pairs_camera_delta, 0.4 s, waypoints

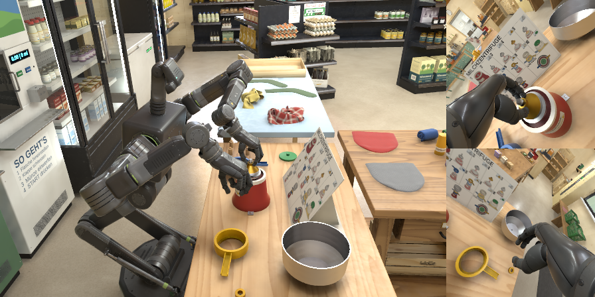R 36 127 1087, 4 88 47, 100 1 -9, 26, tips 15 26 124, 24 67 126, 6 67 125, -10 40 66, -21 39 60. L 111 54 1446, 7 87 49, -97 -6 25, 21, tips 15 -28 124, 24 -63 126, 6 -64 126, -10 -43 56, -22 -41 51. Base. Camera 922, -4 -88 -47

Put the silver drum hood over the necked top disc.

R: position x=+0 y=+0 z=+0 grip=+1 thumb thumb_x=+0 thumb_y=-1 thumb_z=+0 index index_x=+0 index_y=+1 index_z=+0 middle middle_x=+0 middle_y=+0 middle_z=+0 ring ring_x=+0 ring_y=+0 ring_z=+0 little little_x=+0 little_y=+0 little_z=+0 | L: position x=+21 y=-56 z=+3 rotation rx=-0.1 ry=+0.0 rz=+0.0 grip=+9 thumb thumb_x=+0 thumb_y=+5 thumb_z=+0 index index_x=+0 index_y=-7 index_z=+0 middle middle_x=+0 middle_y=-6 middle_z=+0 ring ring_x=+0 ring_y=+2 ring_z=+3 little little_x=+0 little_y=+2 little_z=+4 | base forward=+0 left=+0 turn_left=+0.0
